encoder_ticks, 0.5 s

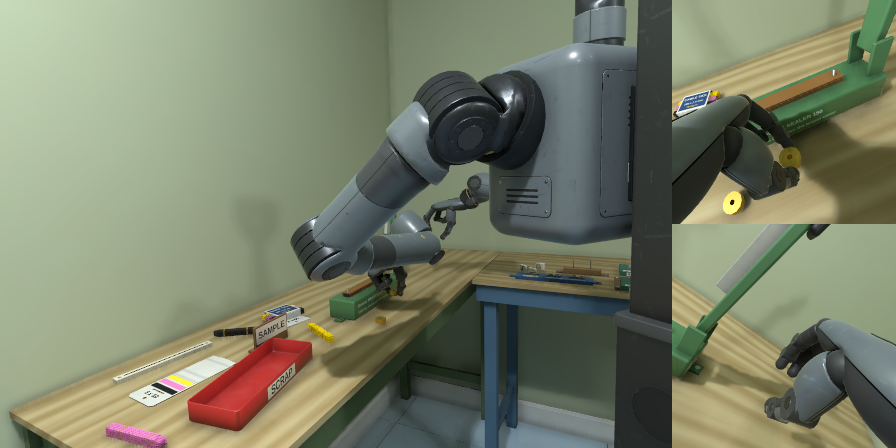R joints 40 35 -25 76 56 -43 -10, 775 -198 172, 30 18 -93, 81 47 35, 37, tips 17 20 124, 26 73 125, 6 74 124, -13 40 67. L joints 36 37 -64 102 10 -75 117, 598 58 60, 15 -34 -93, -81 -58 8, 10, tips 16 -29 123, 25 -65 125, 6 -45 64, -14 -43 56. Torso joints 663. Camera -396 584 392, 93 -35 -13, -36 -93 -5
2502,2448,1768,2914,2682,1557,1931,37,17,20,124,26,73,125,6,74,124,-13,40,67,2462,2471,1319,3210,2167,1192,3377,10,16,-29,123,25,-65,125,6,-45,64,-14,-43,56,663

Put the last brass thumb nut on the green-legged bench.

2502,2449,1768,2915,2681,1556,1932,37,17,20,124,26,73,125,6,74,124,-13,40,67,2431,2462,1289,3173,2123,1237,3406,0,19,-41,120,24,-53,120,6,-45,64,-13,-43,56,662
